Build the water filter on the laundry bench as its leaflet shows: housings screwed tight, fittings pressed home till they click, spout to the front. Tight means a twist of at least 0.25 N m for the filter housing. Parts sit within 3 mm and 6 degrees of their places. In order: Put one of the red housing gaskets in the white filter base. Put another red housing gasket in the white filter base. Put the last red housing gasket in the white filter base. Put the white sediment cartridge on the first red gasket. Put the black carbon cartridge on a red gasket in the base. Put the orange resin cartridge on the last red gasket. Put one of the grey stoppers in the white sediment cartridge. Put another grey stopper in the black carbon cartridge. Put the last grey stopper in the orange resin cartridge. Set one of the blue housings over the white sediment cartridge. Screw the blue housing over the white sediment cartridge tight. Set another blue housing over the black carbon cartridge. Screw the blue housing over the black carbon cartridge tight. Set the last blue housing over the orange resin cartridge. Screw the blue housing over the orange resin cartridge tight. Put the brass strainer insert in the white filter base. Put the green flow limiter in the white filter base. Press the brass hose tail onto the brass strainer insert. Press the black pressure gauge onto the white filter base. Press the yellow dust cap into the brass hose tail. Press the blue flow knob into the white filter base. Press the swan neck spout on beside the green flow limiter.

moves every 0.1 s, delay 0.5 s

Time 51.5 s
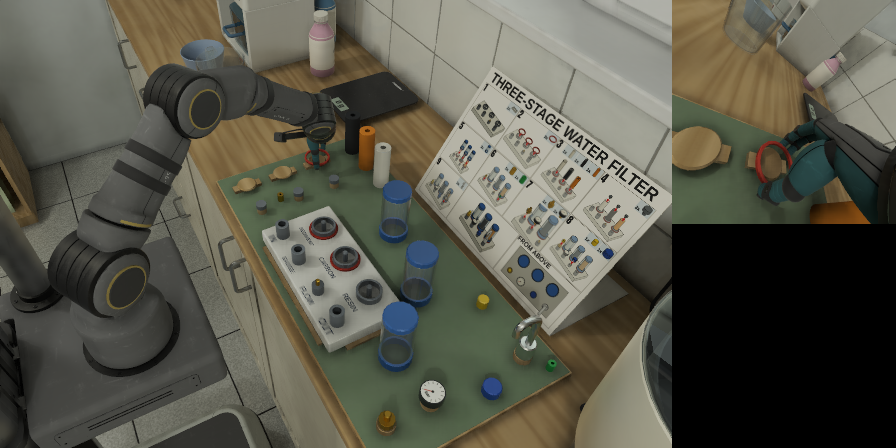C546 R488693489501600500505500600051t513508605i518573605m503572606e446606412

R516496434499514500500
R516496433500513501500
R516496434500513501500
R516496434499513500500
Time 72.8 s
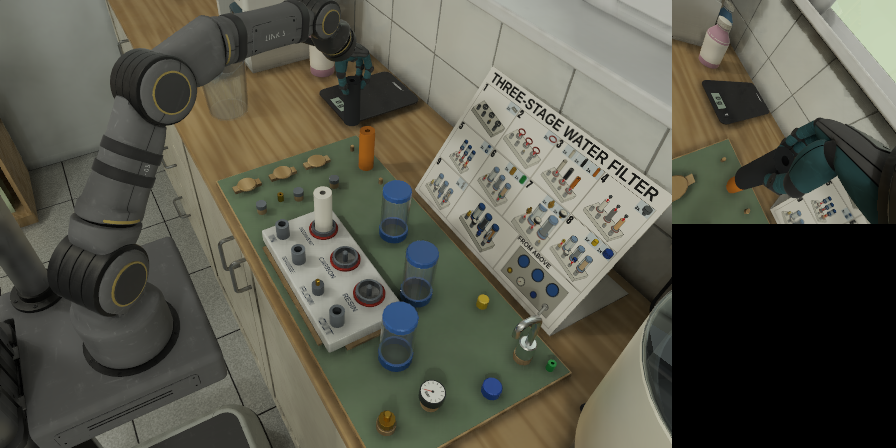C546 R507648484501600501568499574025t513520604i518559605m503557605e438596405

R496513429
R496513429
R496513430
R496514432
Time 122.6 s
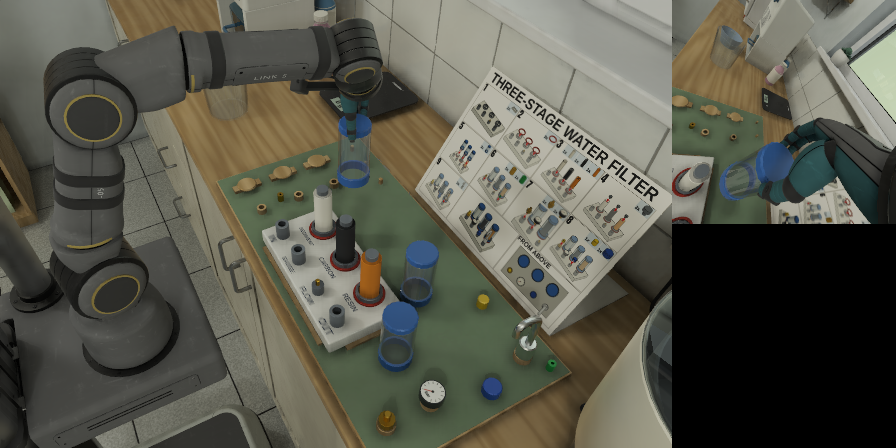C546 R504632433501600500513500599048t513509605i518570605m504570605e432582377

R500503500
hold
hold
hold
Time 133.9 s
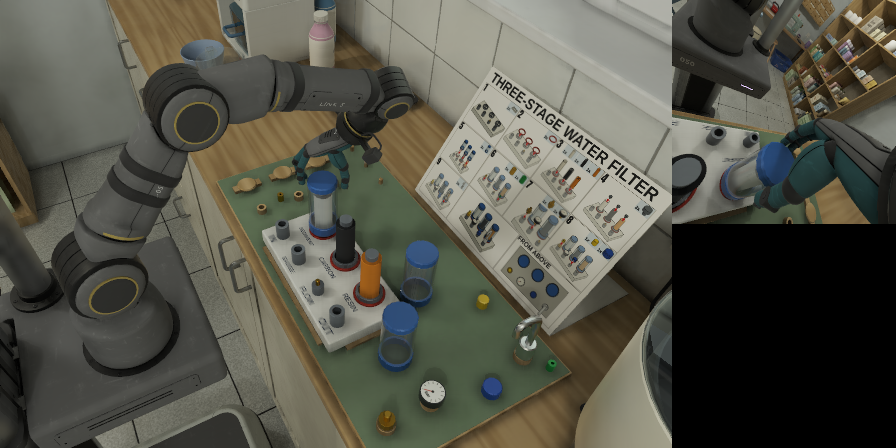C546 R493662432500600500402500518064t512501605i518578606m503578605e453596392

Rt500509500i500492500m500491500
Rt500511500i500489500m500489500
Rt500505500i500498500m500499500
Rt501508500i500496500m500499500
Rt501514499i500492500m500497500
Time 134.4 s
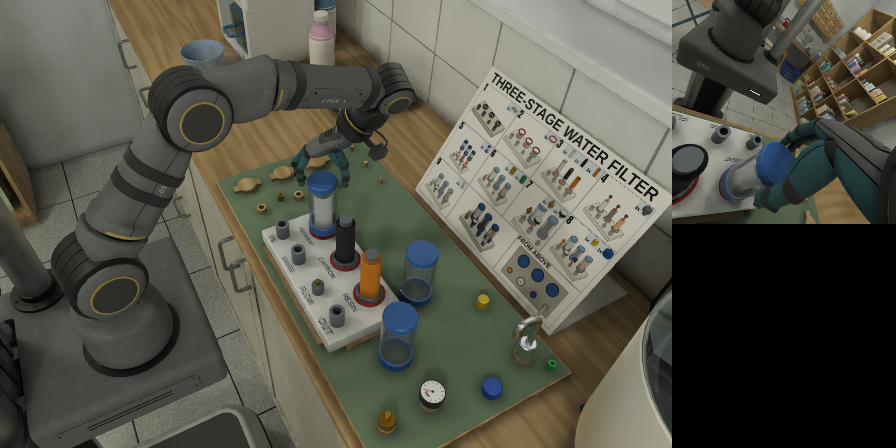C546 R493662432500600500401500512064t512501605i518578606m503578605e453598394

R501500499500503500500t501515498m500495499
R500500499500514500500t501516498i500488499m500493499
R500500499500528499500m500493499
R500499499500545499500i499488499
R500499499500558500500
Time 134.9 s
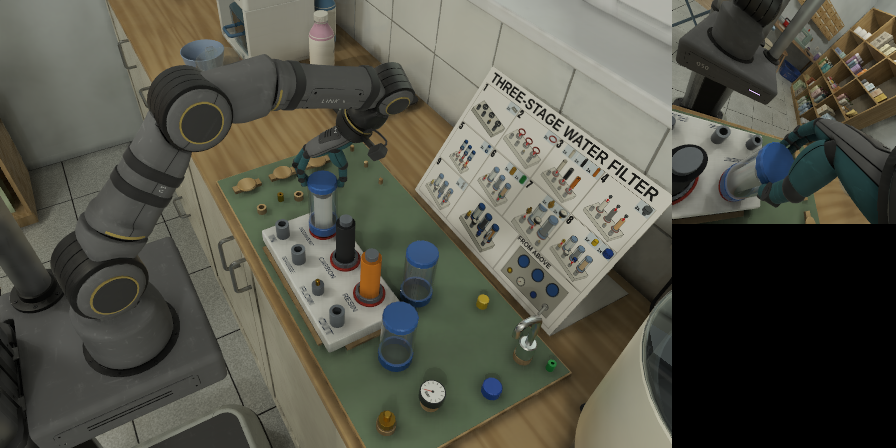C546 R493662432500600500401500512051t512508605i518572606m503572605e453598394

R501499499501566500500t502516498
R501499499501569500500
R501499499500569500500
R501500499500569500500
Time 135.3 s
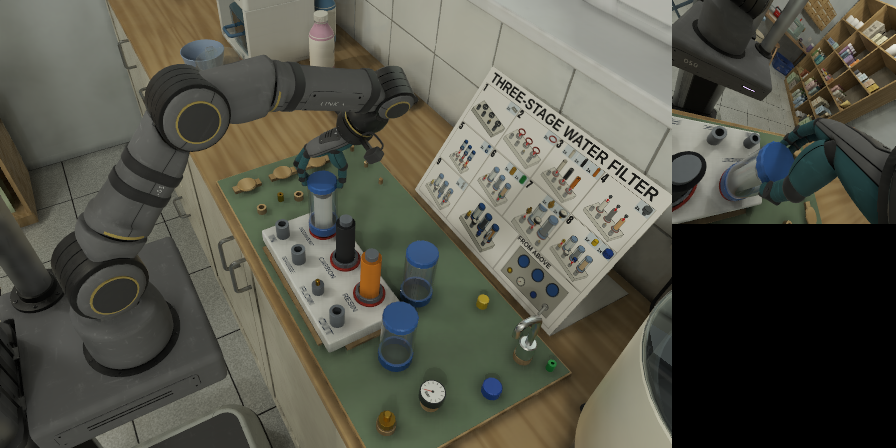C546 R493662432500600500403500525048t512510605i518571606m503571605e452596393

R501500499500569500500
R501500499500567500500
R501500499501559500500
R501500499501549499500
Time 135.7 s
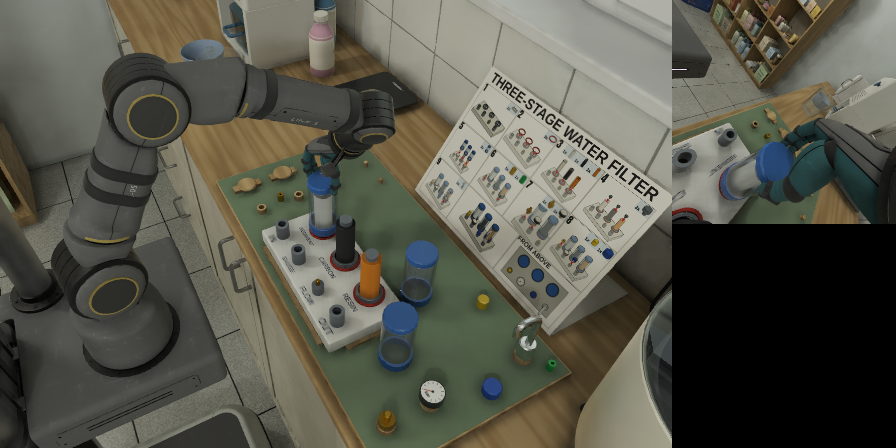C546 R493662432500600500444500583048t513510605i518571606m503570605e442587384

R501500500500542499500
R501500500500539500500
R501500500500538500500
R501500500500537500500
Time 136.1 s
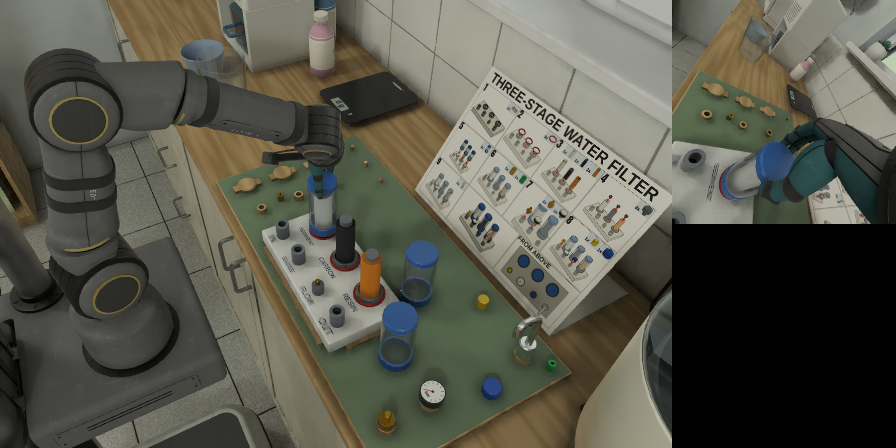C546 R492662432499600499523501597048t513510605i518571606m503570605e427581374

R502500500500537499500
R502500500499543500500
R502500500499551499500
R503499500500559499500
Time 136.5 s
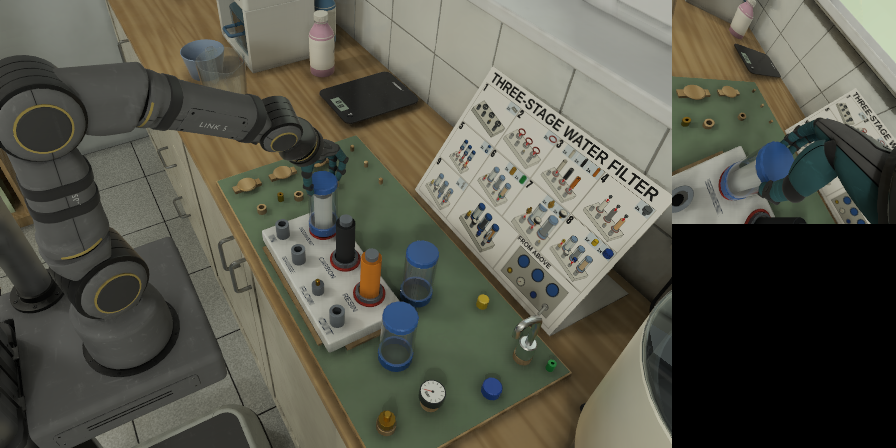C546 R492662432499600500570501571048t513510605i518571606m503570605e420580369

R503499500500565499500
R503500499500568499500
R502500499499570500500
R502500499499570500500
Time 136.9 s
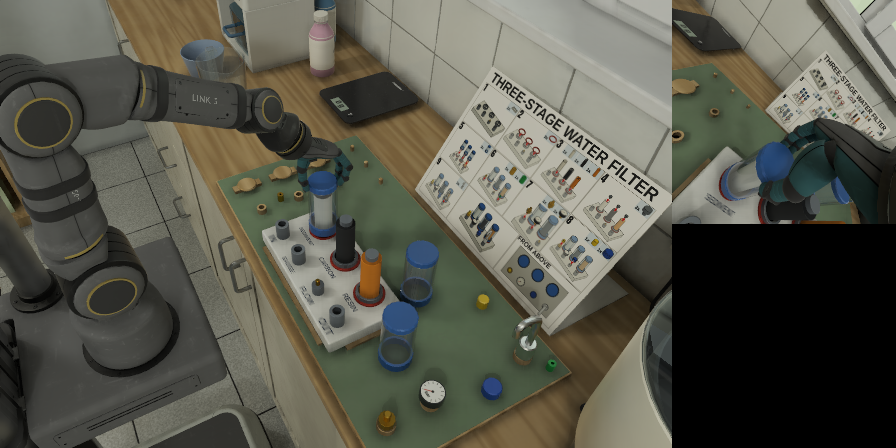C546 R492662432499600500594501534048t512510605i518571606m503570605e419580371

R501500499499570501500
R501500499499570501500
R501500499499570501500
R501500499499565501500
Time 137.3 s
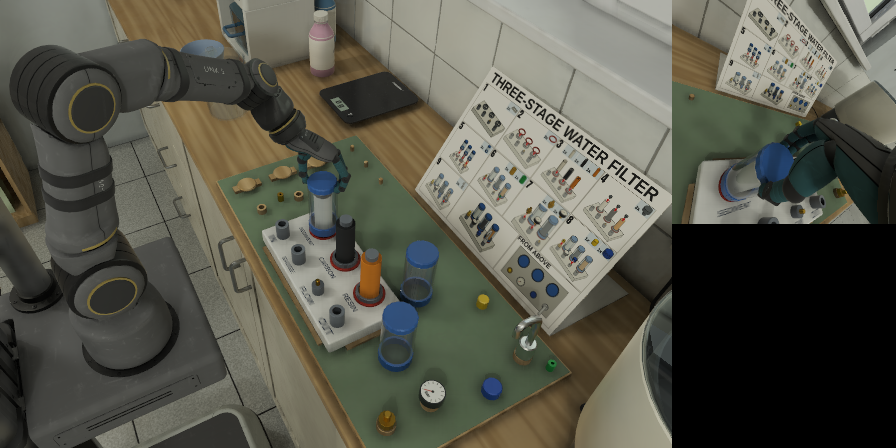C546 R492662432500600501593501463048t512509605i518570606m503569605e428582379

R501500499500554501500
R501500499500538501500
R501500499500521501500
hold
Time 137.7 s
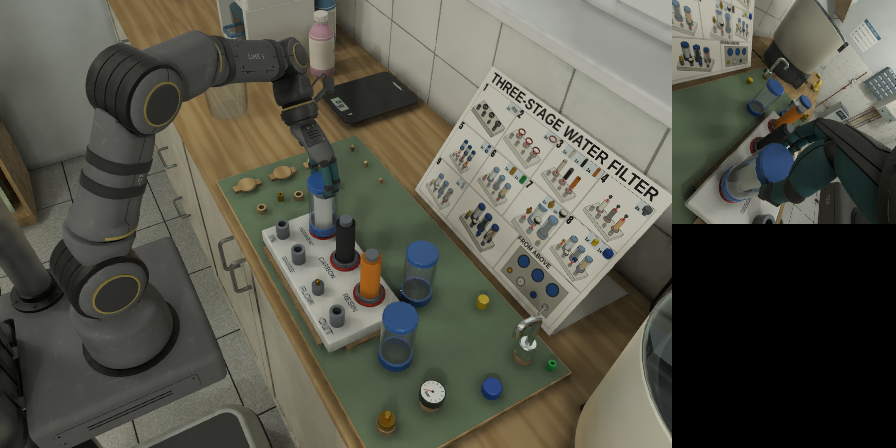C546 R493662432500600501536501407048t511509605i518570606m503569605e441590392

R501499499500503501500
hold
hold
Rt502509500i500495500m500498500
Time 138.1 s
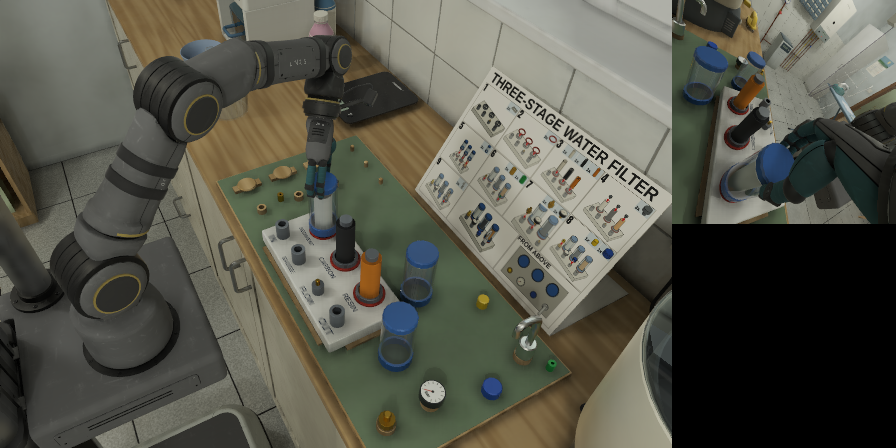C546 R493662432501600500471500404048t511509605i518570606m503569605e450598399

Rt501500500i500499500m500499500
Rt500499500i500501500m500501500
Rt500499500i500502500m500502500
Rt500498500i500502500m500503500
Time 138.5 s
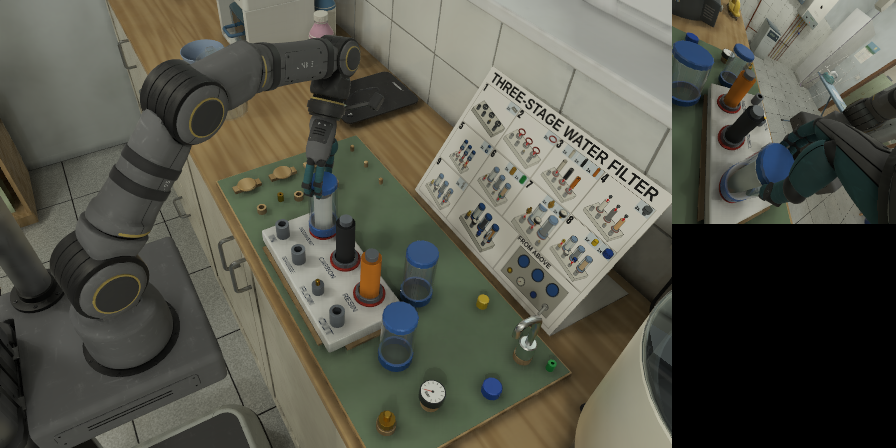C546 R493662432500600500463500407048t511509605i518570606m503569605e451599399

Rt500498500i500503500m500503500
Rt501494500i500506500m500506500
Rt502495500i500505500
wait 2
R500500500500493500500
R500500499500481500500m501500500
R500500499500465500500
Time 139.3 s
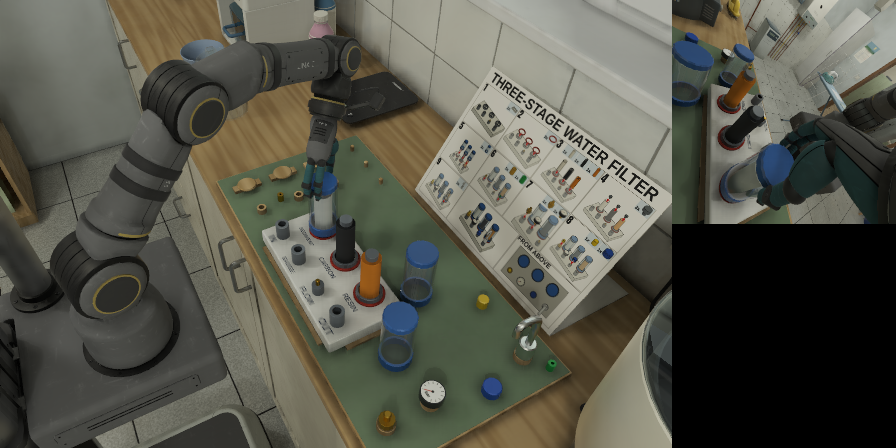C546 R493662432500600500463500407059t511503605i518576606m503575605e451599399

R500499499500449500500
R500499499500438500500
R500499500500432500500
R500499500500431499500
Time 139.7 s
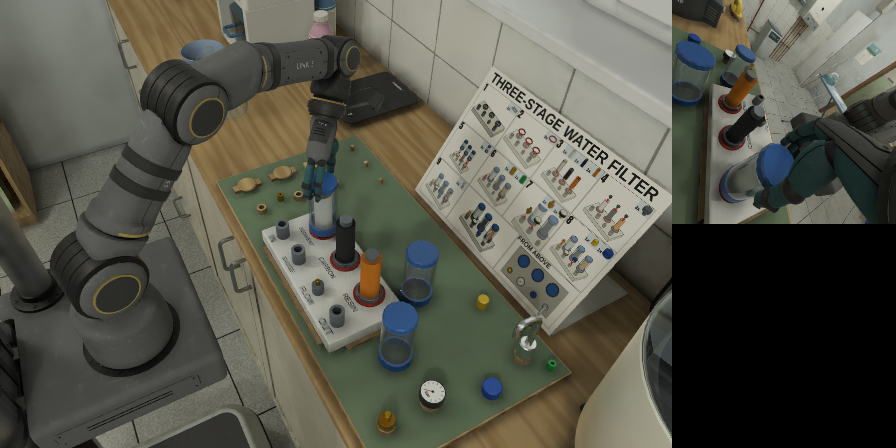C546 R493663432500600500467500406064t512501605i518578606m503577605e451599399

R500499500500430499500
R500499499500431500500
R500499499500431500500
R500499499500433500500
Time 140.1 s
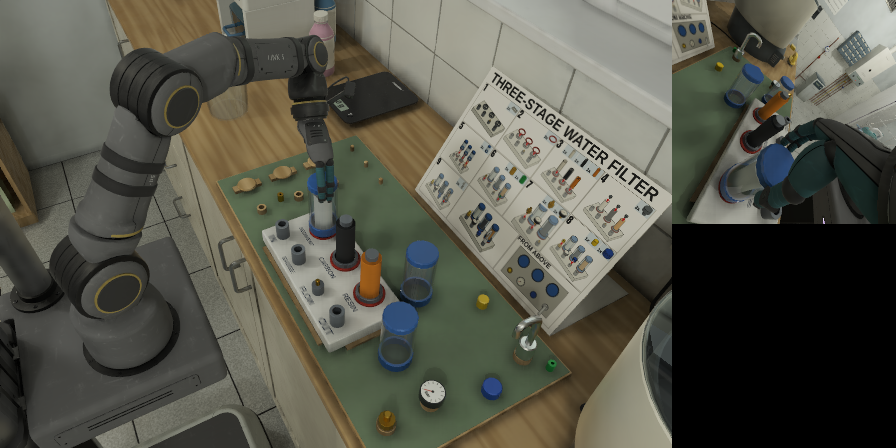C546 R493663432499600500525500403064t512501605i518578606m504577605e444593396

R500499499501436500500
R501499499501441500500
R502499499501449500500
R503498500501457499500
